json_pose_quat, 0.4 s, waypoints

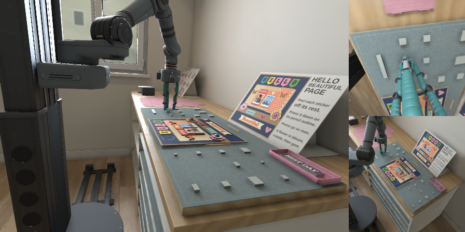R 456 174 48, 0 0 -100, 81 59 1, 41. Base. Camera 220 -791 251, 26 93 -25, 97 -25 7
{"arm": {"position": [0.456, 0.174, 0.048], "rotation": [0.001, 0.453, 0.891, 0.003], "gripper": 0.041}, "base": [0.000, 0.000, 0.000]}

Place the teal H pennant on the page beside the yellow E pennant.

{"arm": {"position": [0.443, 0.121, 0.076], "rotation": [0.002, 0.650, 0.760, 0.003], "gripper": 0.036}}
